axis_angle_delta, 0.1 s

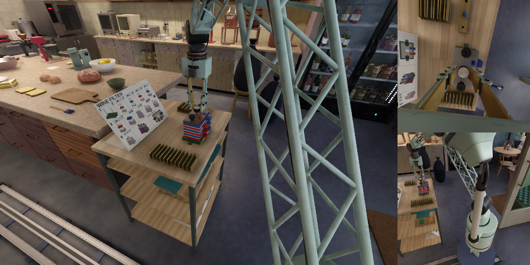R 842 -35 1040, 1 0 -100, -63 -78 0, 46. Base. Head -16 37. Camera 64 185 1465, 77 -23 -60, -28 -96 0

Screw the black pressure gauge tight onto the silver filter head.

position: -0.1 0.0 0.0; rotation: 0.00 0.00 1.00 18.0; gripper: 3.5
base: 0.0 0.0 0.0
head: 0.1 0.1
